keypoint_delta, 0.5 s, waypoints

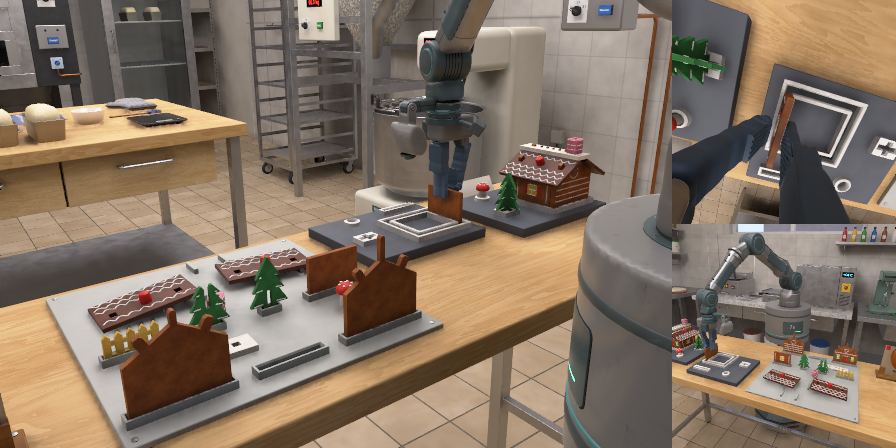R 201 330 1146, 1 100 0, -83 1 -56, 17. Base. Camera 1236, -1 33 95, 100 3 0

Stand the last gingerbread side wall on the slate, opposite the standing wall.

R450460440511500491489500509 B500500500
